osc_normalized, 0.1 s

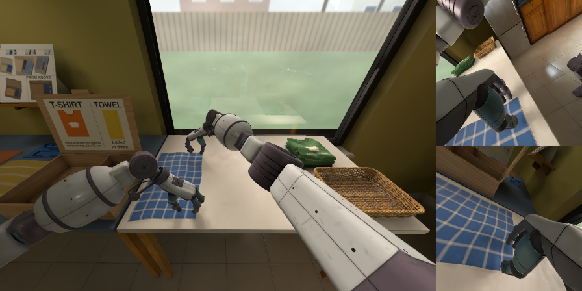R 952 137 38, 1 3 -100, 23 97 3, 43, tips 22 26 153, 30 90 154, 5 89 154. L 571 127 36, -1 -2 -100, -1 100 -2, 43, tips 21 -26 153, 30 -90 155, 6 -90 154. Base. Head 0 35. Camera 233 0 581, 82 0 -57, 0 -100 0

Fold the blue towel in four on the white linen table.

[0.001, 0.003, -0.003, -0.007, 0.001, -0.002, 0.27, 0.000, 0.000, 0.000, 0.000, 0.000, 0.000, 0.000, 0.000, 0.000, 0.002, 0.001, -0.003, 0.000, 0.000, 0.000, 0.27, 0.000, 0.000, 0.000, 0.000, 0.000, 0.000, 0.000, 0.000, 0.000, 0.000, 0.000, 0.000, 0.000, 0.000]
